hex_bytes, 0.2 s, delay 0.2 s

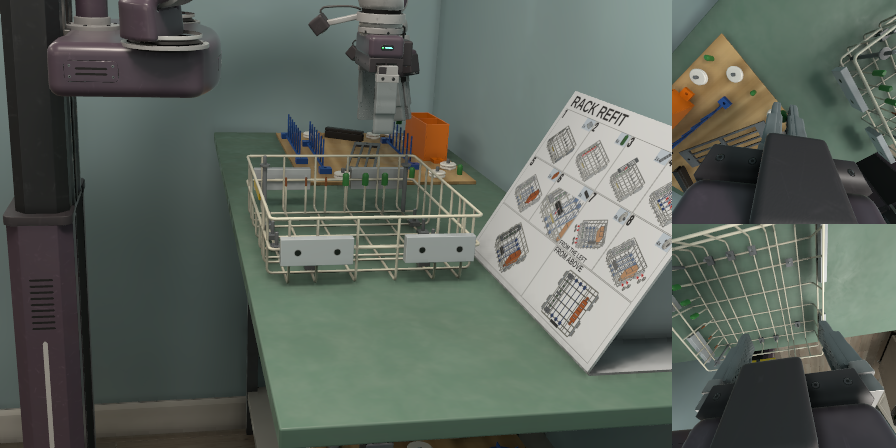R 67 233 1232, 0 100 0, 18 0 -98, 94. L 143 306 1669, 17 98 -12, -61 1 -79, 11. Base. Camera 459, 1 31 95, 100 -4 0

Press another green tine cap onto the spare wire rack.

8008008008008008000008FFA1783672180BBEEFFF800800800
